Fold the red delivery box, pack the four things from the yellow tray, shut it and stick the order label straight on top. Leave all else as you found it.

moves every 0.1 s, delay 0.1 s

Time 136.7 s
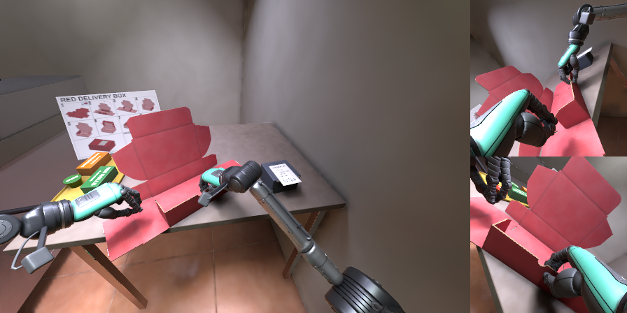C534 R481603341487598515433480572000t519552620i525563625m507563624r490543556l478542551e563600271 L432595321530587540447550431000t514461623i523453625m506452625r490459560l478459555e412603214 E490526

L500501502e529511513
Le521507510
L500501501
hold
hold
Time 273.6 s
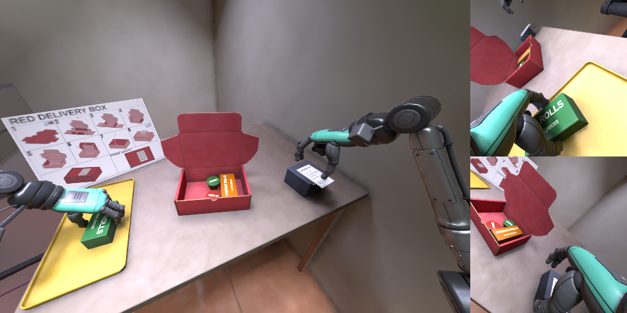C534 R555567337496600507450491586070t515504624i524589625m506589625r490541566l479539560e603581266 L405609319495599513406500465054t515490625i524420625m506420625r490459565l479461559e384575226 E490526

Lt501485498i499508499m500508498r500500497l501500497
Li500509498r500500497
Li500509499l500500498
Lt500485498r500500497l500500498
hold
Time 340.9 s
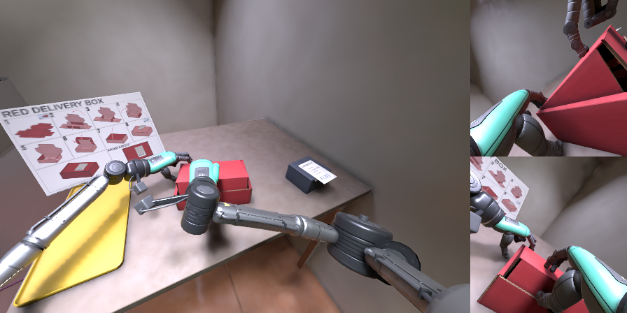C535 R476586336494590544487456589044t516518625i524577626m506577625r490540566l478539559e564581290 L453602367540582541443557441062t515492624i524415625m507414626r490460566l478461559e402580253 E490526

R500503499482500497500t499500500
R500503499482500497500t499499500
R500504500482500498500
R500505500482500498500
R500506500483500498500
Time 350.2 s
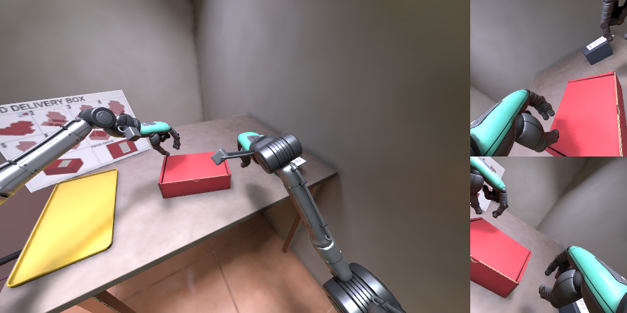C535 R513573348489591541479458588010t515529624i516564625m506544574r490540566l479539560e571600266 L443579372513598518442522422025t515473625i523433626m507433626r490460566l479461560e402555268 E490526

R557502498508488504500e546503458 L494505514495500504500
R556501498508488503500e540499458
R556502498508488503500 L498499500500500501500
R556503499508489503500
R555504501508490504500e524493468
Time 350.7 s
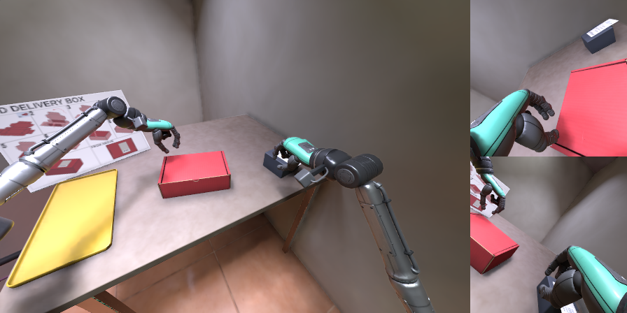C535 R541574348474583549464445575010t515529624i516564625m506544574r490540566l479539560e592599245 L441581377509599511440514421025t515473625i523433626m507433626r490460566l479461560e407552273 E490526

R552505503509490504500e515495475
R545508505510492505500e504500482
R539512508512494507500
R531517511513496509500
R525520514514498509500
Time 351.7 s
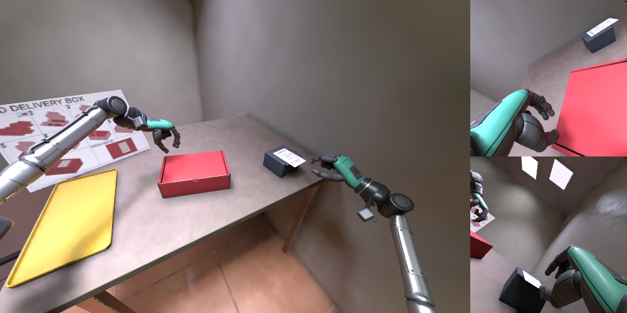C535 R573588360448545573474411537010t515529624i516564625m506544574r490540566l479539560e578606243 L441580377508599511440514421025t515473625i523433626m507433626r490460566l479461560e407552273 E490526

R492514517503500502500
R492508511
R497503504
hold
hold
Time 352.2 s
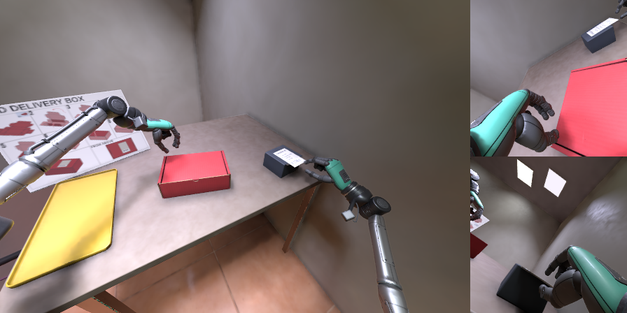C535 R571593366447540574477408533010t515529624i516564625m506544574r490540566l479539560e575606248 L441581377508599511440514421025t515473625i523433626m507433626r490460566l479461560e407552273 E490526

R500499500
hold
R499500502
R497500505
R494500508
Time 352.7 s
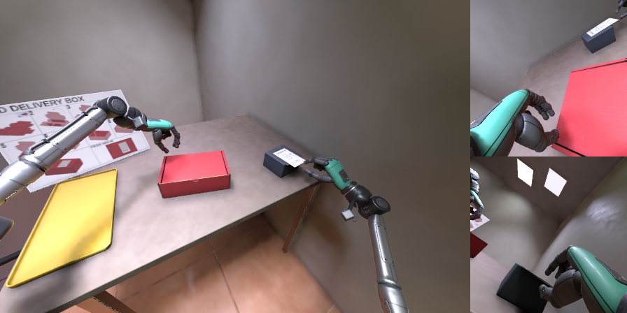C535 R571593367447540574477408533010t515529624i516564625m506544574r490540566l479539560e575606249 L441580377508599511440514421025t515473625i523433626m507433626r490460566l479461560e407552273 E490526

R493499509
R493500509
R494500508
R494500508
R494500508
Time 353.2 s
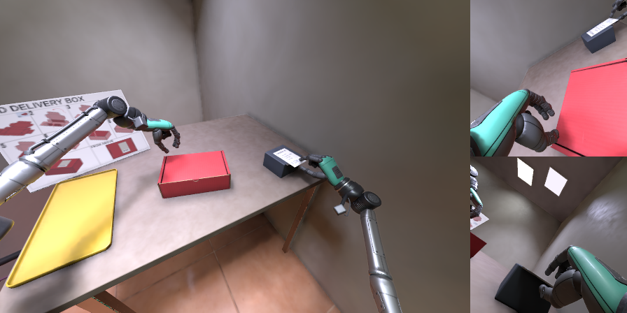C535 R568593371447540574477408533010t515529624i516564625m506544574r490540566l479539560e573605252 L441580377508599511440514421025t515473625i523433626m507433626r490460566l479461560e407552273 E490526

R495500507
hold
hold
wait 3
Rt500504500i500496500
hold
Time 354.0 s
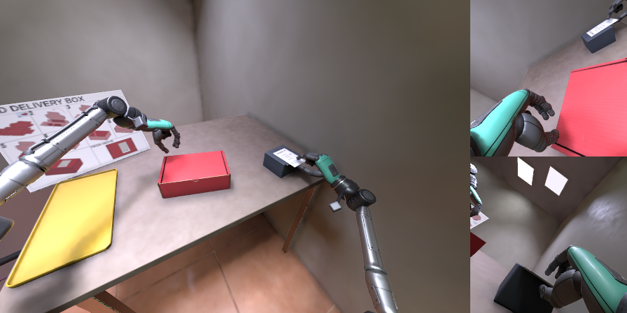C535 R566593373447540574476408533010t515529624i516564625m506544574r490540566l479539560e573605254 L441580377508599511440514421025t515473625i523433626m507433626r490460566l479461560e407552273 E490526

Rt500504500i500496500
Rt500504500i500495500
hold
Rt500503500i501495500
Rt500504500i501495500
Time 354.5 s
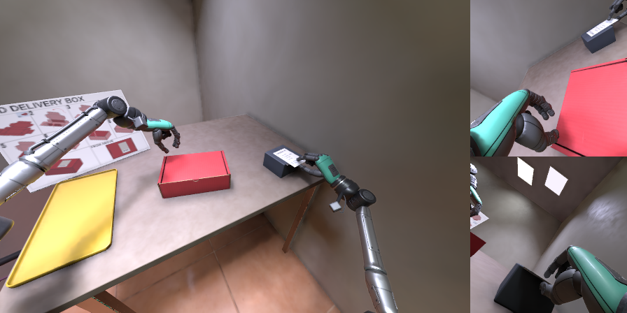C535 R566593373447540574476408533000t515535624i516557626m506544574r490540566l479539560e573605254 L441580377508599511440514421025t515473625i523433626m507433626r490460566l479461560e407552273 E490526

R500499500i501495500
Rt500504500
Rt499500500i500498499
Rt500504499i500495498m500500499l500500499
Rt501508497i501490496m500500497r500500497l500500497
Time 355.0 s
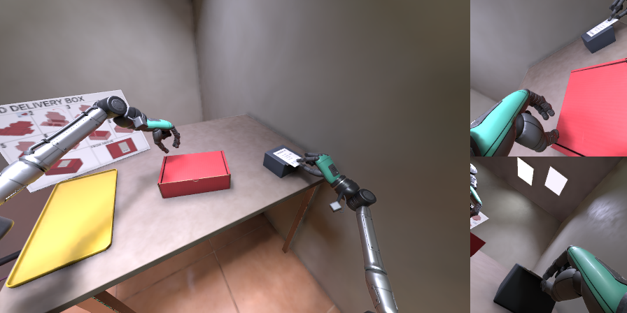C535 R566593373447540574477408533000t515538625i517553626m506544574r490540566l479539560e573605254 L441580377508599511440514421025t515473625i523433626m507433626r490460566l479461560e407552273 E490526

Rt501511496i502489496l501500497
Rm500500497r500500497
Ri502489496m500500497r500500497l501501498
Rm500500497l500500498
Rm500500497r500500497l500500498
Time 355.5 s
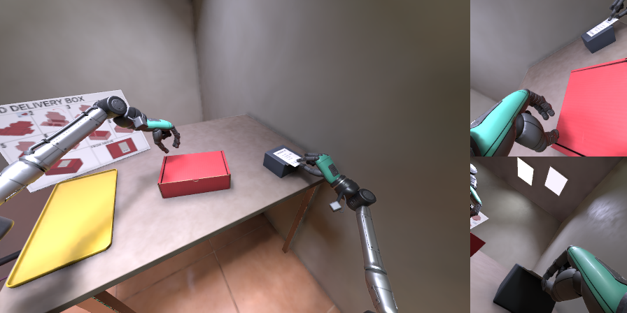C535 R566593373447540575477408533000t515540624i517552625m506544570r491540562l479540556e573605254 L441580377508599511440514421025t515473625i523433626m507433626r490460566l479461560e407552273 E490526

Rm500500497r500500497l500500498
hold
Rm500500497r499501498l500501498
hold
hold
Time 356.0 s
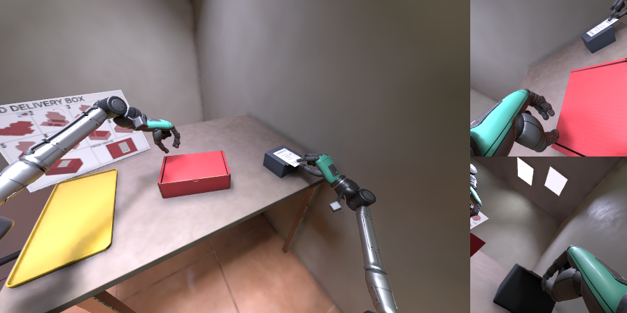C535 R566593373447540575477408533000t515540624i517552625m506544565r490540558l479540553e573605254 L441580377508599511440514421025t515473625i523433626m507433626r490460566l479461560e407552273 E490526

R499497500m500501498r500501499l500501499
R499493500501500500500
R499491501501500501500
R499491501502500501500r500501499l500501499
R499490501502500501500
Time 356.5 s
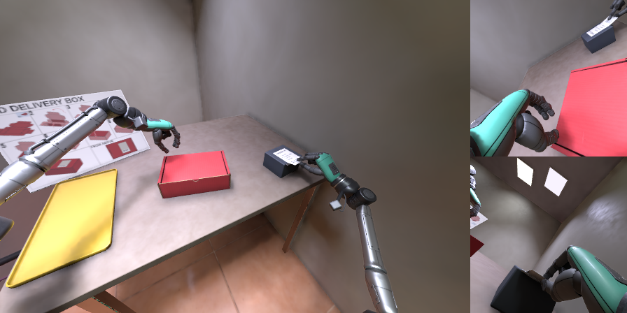C535 R566591374446539575477408532000t515540623i517551625m506545563r490541557l478541552e572605254 L441581377508599511440514421025t515473625i523433626m507433626r490460566l479461560e407552273 E490526

R499489501502500501500
R498489502502500502500
R498490502503500502500
R498490502503500502500
R498490502503500502500
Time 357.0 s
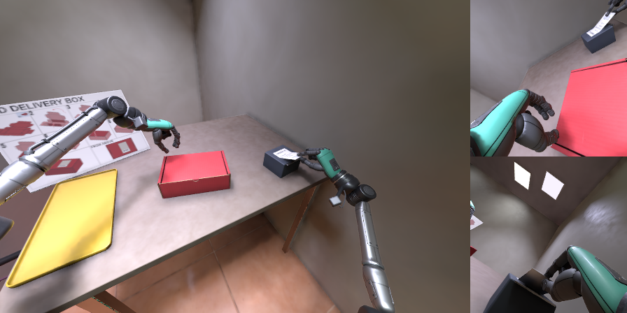C535 R565586375446534576480406528000t515540623i517551625m506545563r490542556l478542551e571604256 L441580377508599511440514421025t515473625i523433626m507433626r490460566l479461560e407552273 E490526

R498489502503500502500
R499488502503500502500
R499488501503500502500
R499488501503500503500
R500487500504500503500
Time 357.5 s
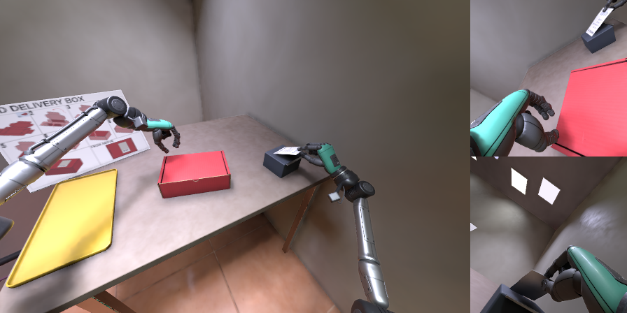C535 R564580376444529578483404523000t515540623i517551625m506545563r490542556l478542551e569604258 L441580377508599511440514421025t515473625i523433626m507433626r490460566l479461560e407552273 E490526

R501485498504500503500
R502483496503500502500
R504482494503500502500
R503488495
hold
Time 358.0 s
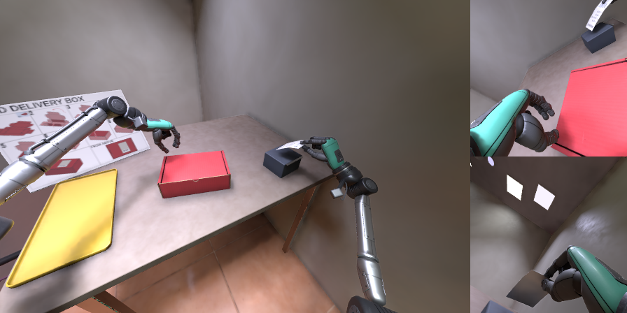C535 R565572374443521580487402517000t515540623i517551625m506545563r490542556l478542551e569604259 L441580377508599511440514421025t515473625i523433626m507433626r490460566l479461560e407552273 E490526

R500499500
hold
R499497501
R491483503494500496500
R482468505488501492500
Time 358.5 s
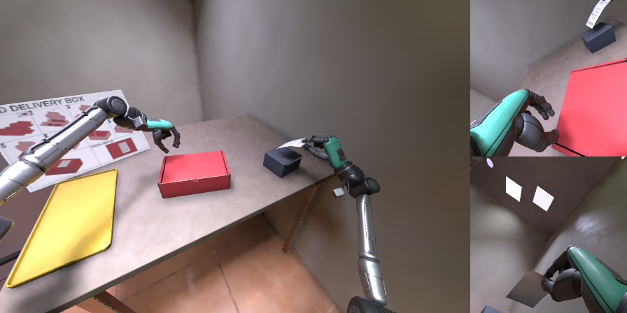C535 R565570374443522579487402518000t515540623i517551625m506545563r490542556l478542551e570604259 L441580377508599511440514421025t515473625i523433626m507433626r490460566l479461560e407552273 E490526

R472465507485503490500e540487500
R465473508484505490500e539483504
R460479509484507490500e528482512
R458481510485508491500e509484522
R458481510485508491500e491487531
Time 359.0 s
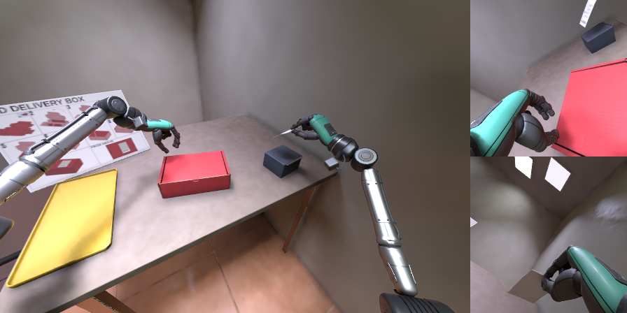C535 R549558379456552573474415545000t515540623i517551625m506545563r490542556l478542551e585596264 L441580377508599511440514421025t515473625i523433626m507433626r490460566l479461560e407552273 E490526

R462482510486508492500 L500500500
R476488506491506495500
R491495502
hold
R501499499500500500500t502508497r500501499
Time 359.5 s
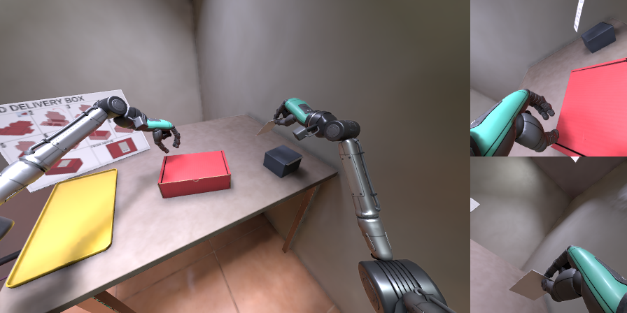C535 R538553382468567567471426560000t515540623i517551625m506545563r490542556l478542551e579592273 L441581377508599511440514421025t515473625i523433626m507433626r490460566l479461560e407552273 E490526

hold
hold
hold
Re515493499
Re530486497
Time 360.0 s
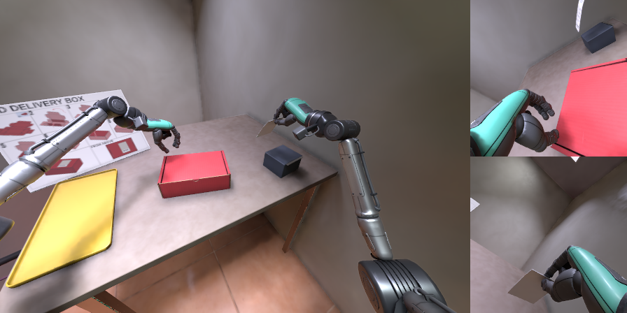C535 R537553381468567567471426560000t515540623i517551625m506545563r490543556l478542551e581591273 L441581377508599511440514421025t515473625i523433626m507433626r490460566l479461560e407552273 E490526

Re537480497
Re535478497
R500499500e532476498
Re529475498
Re526475498
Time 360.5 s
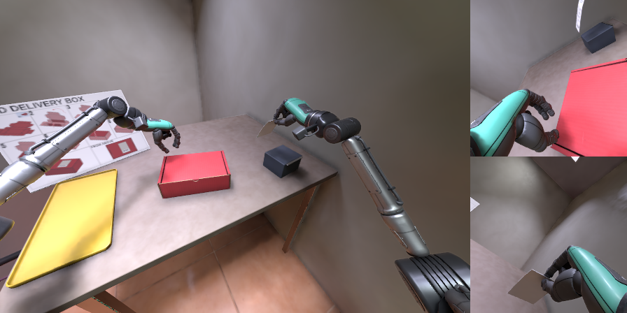C535 R537553382468567567471426560000t515540623i517551625m506545563r490543556l478542551e598580272 L441581377508599511440514421025t515473625i523433626m507433626r490460566l479461560e407552273 E490526

Re517482499
hold
hold
hold
R481504495502503500500
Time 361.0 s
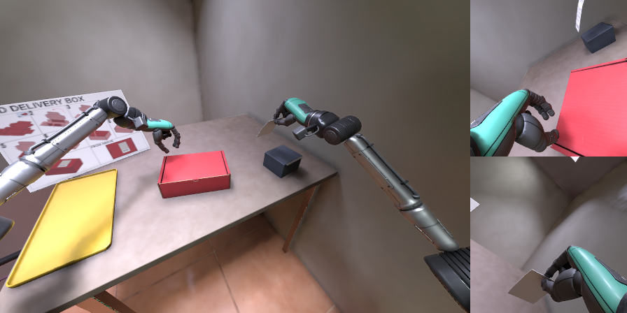C535 R538553382468567567471426560000t515540623i517551625m506545563r490543556l478542551e602576272 L441581377508599511440514421025t515473625i523433626m507433626r490460566l479461560e407552273 E490526

R463508489504506501500
R452510486504507501500
R452508486504507501500
R452509486505507501500
R453509486505508501500
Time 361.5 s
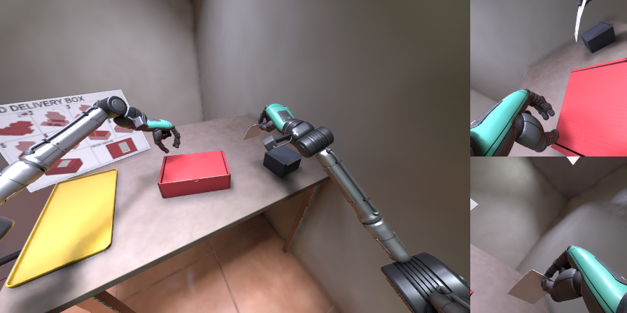C535 R519556376474562574478422558000t515540623i517551625m506545563r490543556l478542551e581592272 L441581377508599511440514421025t515473625i523433626m507433626r490460566l479461560e407552273 E490526

R454509487505508501500
R454508487505507501500e450518490
R454509487505507501500e462510494
R454510487504507501500e474502501
R454510487505507501500e481496508
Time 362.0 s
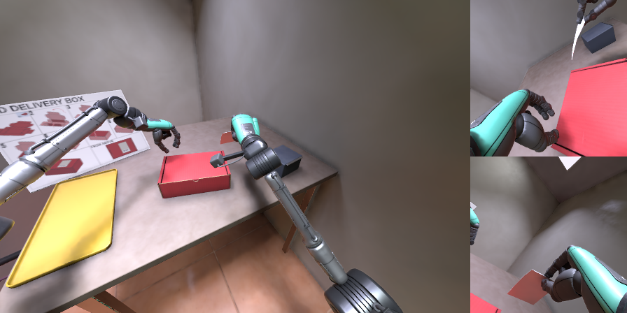C535 R495561370483555582488417554000t515540623i517551625m506545563r490543556l478542551e559600269 L441581377508599511440514421025t515473625i523433626m507433626r490460566l479461560e407552273 E490526

R455509487505507501500e484492513
R458510488507506502500e486491514
R462512490509505503500e488491513
R468515491511502505500e492494509
R474516492514500506500e492498503
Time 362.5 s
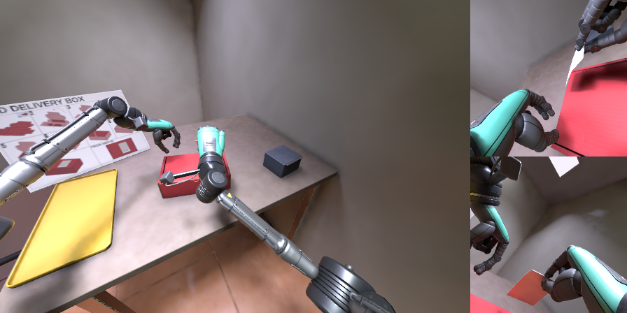C535 R475566365490546588495411546000t515540623i517551625m506545563r490543556l478542551e553597274 L441581377508599511440514421025t515473625i523433626m507433626r490460566l479461560e407552273 E490526

R478518494516499507500e492500499
R481517495516498507500
R488511496511498505500
hold
hold
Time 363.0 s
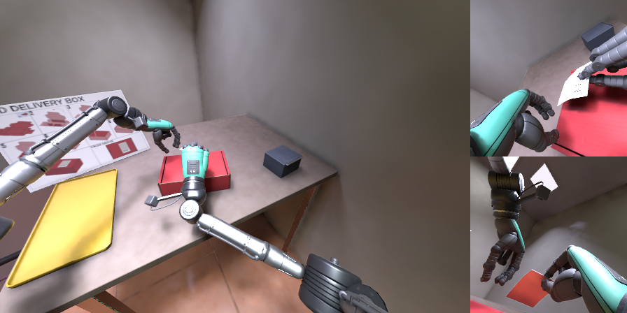C535 R464573362485521596505403522000t515540623i517551625m506545563r490543556l478542551e549596275 L441581377508599511440514421025t515473625i523433626m507433626r490460566l479461560e407552273 E490526

hold
hold
R502504499499499500500
R504507499499498501500
R505510498498498500500
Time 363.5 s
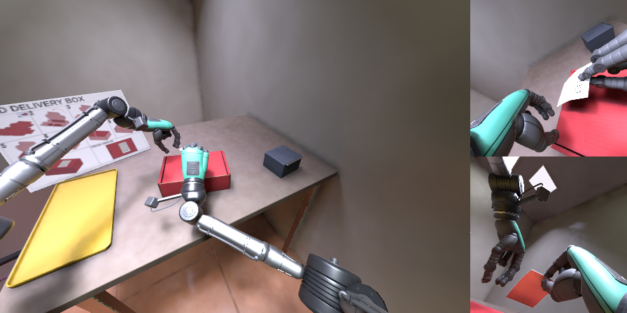C535 R465574361484521596505403523000t515540623i517551625m506545563r490543556l478542551e550597274 L441581377508599511440514421025t515473625i523433626m507433626r490460566l479461560e407552273 E490526

R503509497497499500500
R501509495496500499500
R501509494495500499500
R501509494495500499500
R502509494495500499500
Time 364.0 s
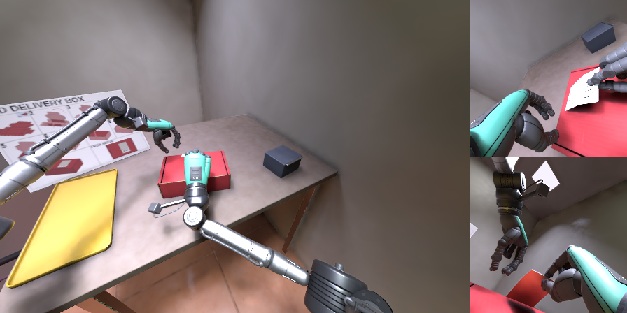C535 R466579359482528594504404529000t515540623i517551625m506545563r490543556l478542551e552599272 L441581377508599511440514421025t515473625i523433626m507433626r490460566l479461560e407552273 E490526

R501509495494500498500
R501509495493500498500
R501509496492500498500
R501509496492500499500
R501505498495500499500
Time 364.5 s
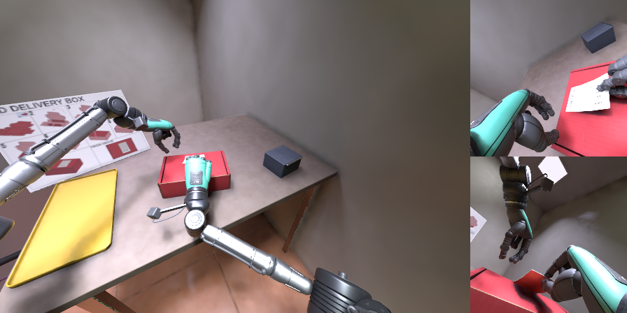C535 R466584357483539590501408540000t515540623i517551625m506545563r490543556l478542551e552601269 L441581377508599511440514421025t515473625i523433626m507433626r490460566l479461560e407552273 E490526

hold
R500500500
hold
L502500500501500499500
L513501501507500495500
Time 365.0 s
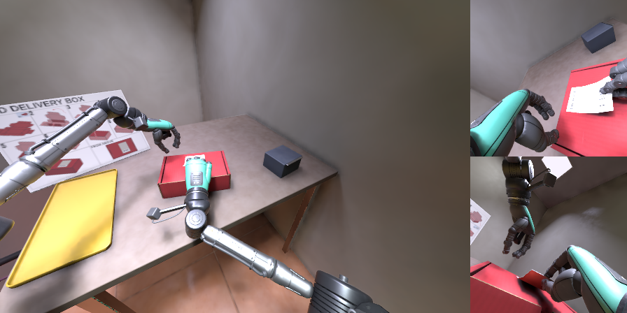C535 R467585357484542589501410543000t515540623i517551625m506545563r490543556l478542551e552601268 L441581377508599511440514421025t515473625i523433626m507433626r490460566l479461560e407552273 E490526

L525503502512500491500
L532505502515500489500
L532504502516500488500
L531505502515500489500
L528506502514500490500e502520491
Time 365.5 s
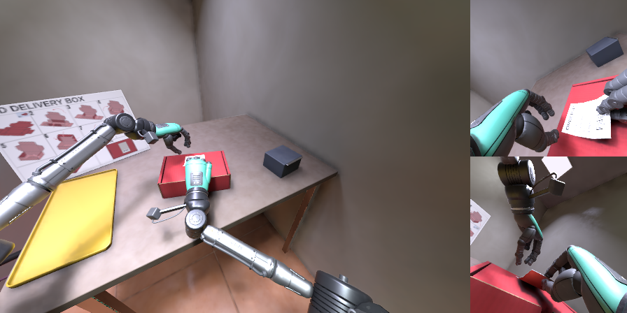C535 R467585357484542589501410543000t515540623i517551625m506545563r490543556l478542551e552601268 L455582379524591533445541427025t515473625i523433626m507433626r490460566l479461560e405565267 E490526

L523507502511500492500e503517493
L516507501508500494500
L510509500505500496500
L505509500
L502509499501500499500
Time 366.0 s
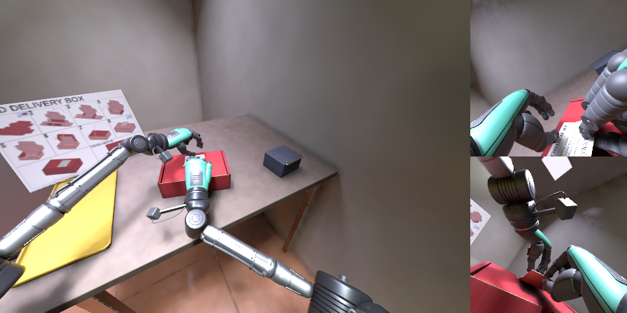C535 R467585356484542589501410543000t515540623i517551625m506545563r490543556l478542551e552601268 L464585380534582545450557434025t515473625i523433626m507433626r490460566l479461560e407571265 E490526

L501508499
L500506499
hold
hold
Lt499504501
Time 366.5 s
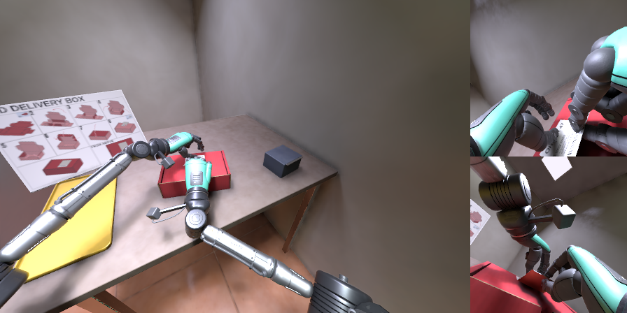C535 R467585357484542589501410543000t515540623i517551625m506545563r490543556l478542551e552601269 L465588379535582546451558435022t516470624i523433626m507433626r490460566l479461560e407573264 E490526

Lt499505501
L500505500
L500506500t499506501
L500508500
Lt499508501
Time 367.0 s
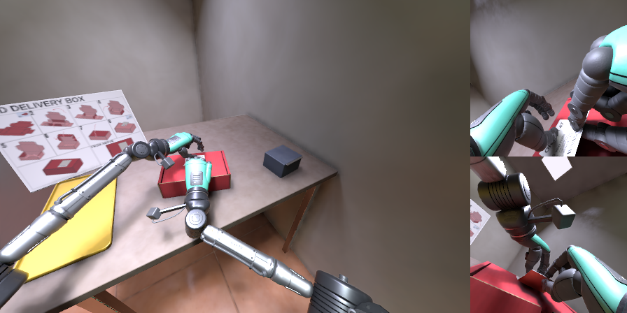C535 R467585357484542589501410543000t515540623i517551625m506545563r490543556l478542551e552601269 L465588379535581546451558435021t515469624i523433626m507433626r490460566l479461560e407573264 E490526

L501508501
L501509501t499510502
L501509501t499511502
L501510501t498512503
Lt498513503
Lt498514503
Lt498515502
Lt498516502
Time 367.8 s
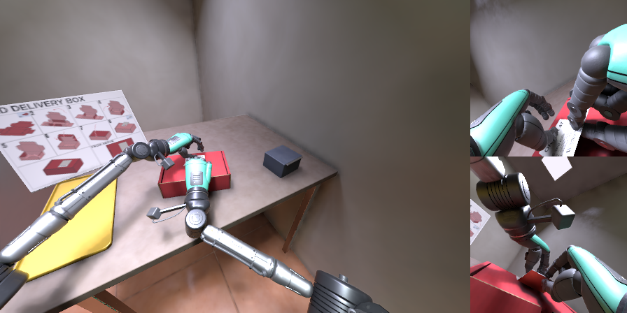C535 R467585357484542589501410543000t515540623i517551625m506545563r490543556l478542551e552601269 L465588380535581547451558435021t515469624i523433626m507433626r490460566l479461560e407573264 E490526

Rt502506498i501492497 Lt498517502
R500499500t500502499i500497499 Lt498517502
R500498500t500499500i500501500 Lt498518502
Rt500499500i500502500 Lt498519502
R500498499t500499500i500503500
R501499497t500498500i500503500 Lt498520503
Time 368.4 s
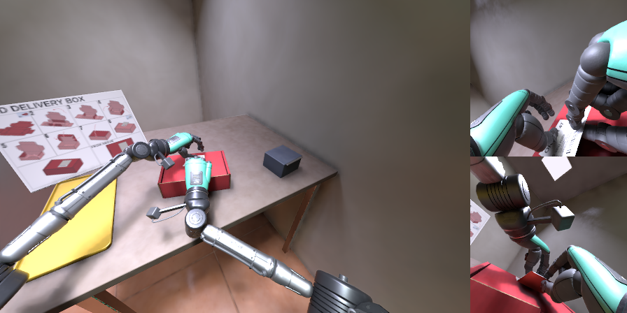C535 R467585357484542589501410543000t515537624i517552625m506545563r490543556l478542551e552601269 L465588380535581547451558435022t515470623i523433626m507433626r490460566l479461560e407573264 E490526

R501499494t500495499i499508500m500500502r500499502l500499501
R502500492t500494499i499508500m500501504l501498504 Lt498521502
R502499491t500496499i499507500m500500505r500499505l500499503
R502498489t500498499m500499504r500499504l501498505
R501498489m500499503r500499507l500500503 L500511500t496521502
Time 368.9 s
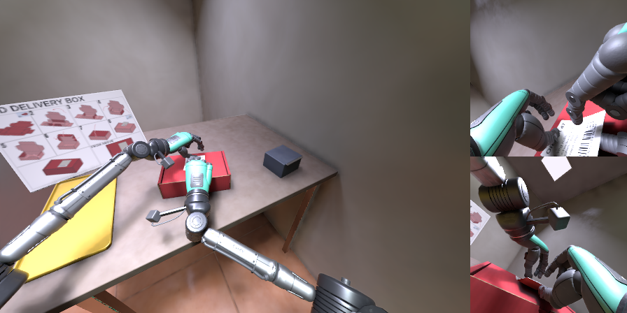C535 R467585354484542589501409543011t515527624i516561625m506545567r490541559l478541554e553602268 L465587379535581547451558435024t518472624i523433626m507433626r490460566l479461560e407573264 E490526

R501499490t500502499m500498505l500500503 Lt494520501
R501500490r500499504l500500502 Lt492519501
R501500488t500504499m500499504 Lt490518501
R501499487t499504499 L500512502t489517501
R501498488m500501501l500500501 L500511502t487517501
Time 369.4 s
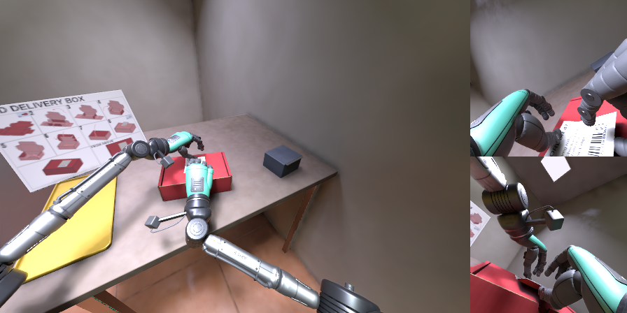C535 R468584349484541590501409542009t515528624i516562625m506543574r490540566l478540558e555603265 L465587379535581546451558435026t519474625i523433626m507433626r490460566l479461560e407573265 E490526

R502501494t500503501 Lt488517500
R500502498 Lt489517500
Rl501499501 Lt489516500
Rt500501500 Lt488515500
hold
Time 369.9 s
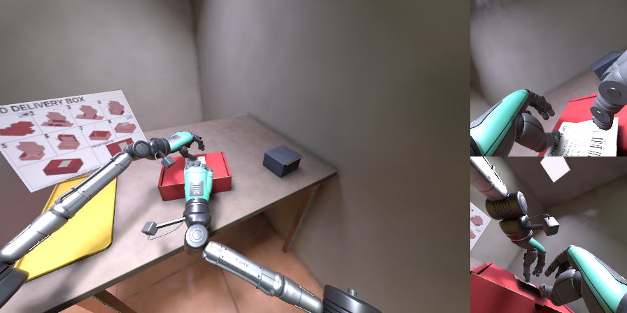C535 R469584347484542589501410543007t515531625i516562625m506544574r490540566l479539559e555604264 L465587379535581546451558435027t517475625i523433626m507433626r490460566l479461560e407573265 E490526

Lt488514500
hold
R499502503 Lt489514500
R499503504 Lt489514500
Lt490513500
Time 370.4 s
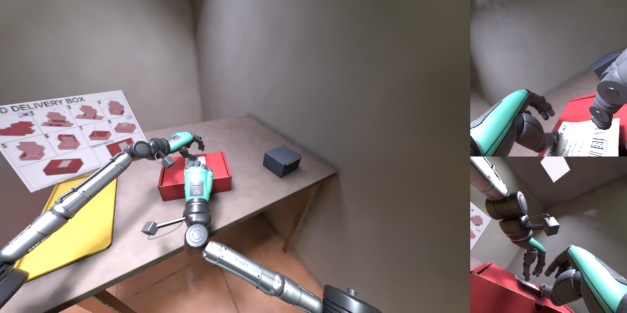C535 R469585347484542589501410543006t515531624i516562625m506544574r490540566l479539560e555604264 L465587379535581546451558435025t514474624i523433626m507433626r490460566l479461560e407573265 E490526

hold
hold
R499501502 L497511502t492514500
R500499503
R504488506e504496506
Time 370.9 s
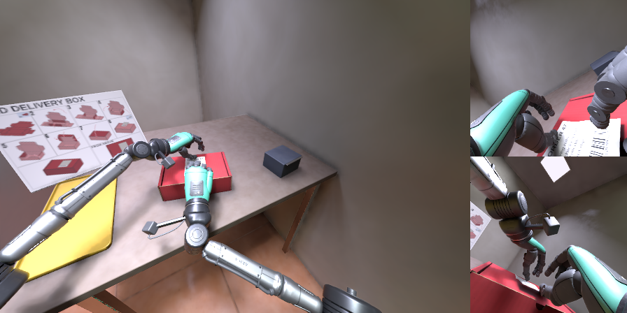C535 R469585348484542589501410543006t515531624i516562625m506544574r490540566l479539560e555604264 L465588379535581546451558435024t513472623i523433626m507433626r490460566l479461560e407573264 E490526

R509477510499499499500 Lt493514501
R515474517496496498500 L498510502
R521478524492492496500 L498511502
R526483530490489494500 Lt494514502
R528486532488488492500e538477525
